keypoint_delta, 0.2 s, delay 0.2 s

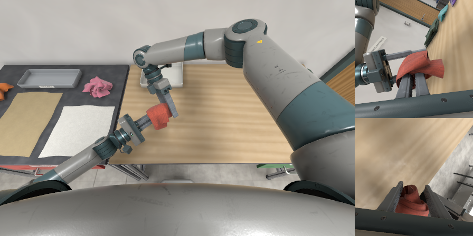R -27 569 356, 36 82 -44, 52 -57 -64, 58. L -77 542 342, 78 0 63, 33 85 -41, 8. Base. Head 0 60. Camera 1509, 0 87 50, 100 0 0

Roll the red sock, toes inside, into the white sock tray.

R497502496504494494496503504 L500500500502503499499496502 B500500500
